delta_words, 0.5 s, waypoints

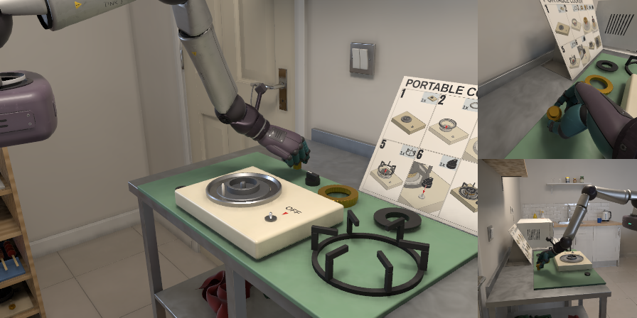R 135 421 1144, 32 80 50, 84 0 -54, 17, tips 15 23 124, 15 66 126, 6 44 67, -10 40 59, -21 39 54. Base. Camera 1337, -2 34 94, 100 5 0

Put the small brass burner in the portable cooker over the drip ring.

R left 58 up 50 near 84 tipaway 0 close 15t501514497i502486496m500501495r499502497l500501498 B500500500
